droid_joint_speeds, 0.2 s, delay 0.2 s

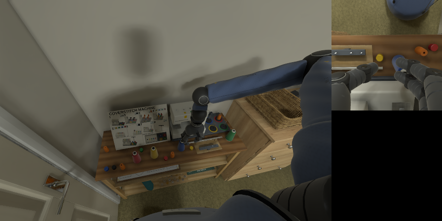R joints 92 54 -117 130 -70 -15 79, 522 -282 155, 0 0 -100, 10 100 0, 34, tips 0 -29 177, 15 27 178, -15 27 178. Torso joints 823. Base. Camera 135 -26 880, 69 -15 -71, -22 -98 0

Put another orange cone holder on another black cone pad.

[-0.12, -0.39, 0.08, -0.05, -0.04, -0.06, 0.36, 0.78, 0.000, 0.000, 0.000, 0.000, 0.000, 0.000, 0.000, 0.000, 0.000, 0.002, 0.000, 0.000, 0.00]
